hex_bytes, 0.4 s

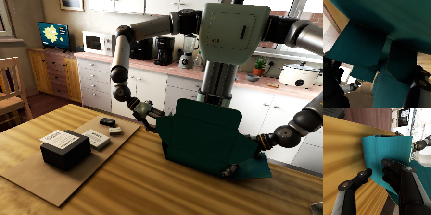R 36 399 629, 80 52 -30, 49 -85 -18, 23, tips 0 -21 145, 23 19 147, 0 20 147, -23 19 147. L 281 433 534, -75 60 26, -13 25 -96, 126, tips 0 93 133, 23 -95 133, 0 -89 137, -23 -87 138. Base. Camera 1313, 4 43 90, 100 -9 0

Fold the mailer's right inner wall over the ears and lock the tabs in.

80490B9F88B57D67F8CC78008008008008008008007F38008008008008028007FD800800800000800800800800800800800800800800800800800800800
